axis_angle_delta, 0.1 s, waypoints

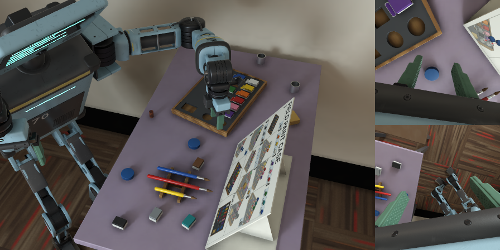R 404 -201 325, 0 0 -100, -52 -85 0, 110. L 476 421 102, 0 1 -100, 90 -44 -1, 53. Base. Camera 1124 -297 1060, -52 47 -71, 68 74 -1

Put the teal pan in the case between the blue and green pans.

right position: 0.0 0.0 0.0
left position: 6.6 -10.7 0.0; rotation: -0.01 0.00 -1.00 18.7
base: 0.0 0.0 0.0
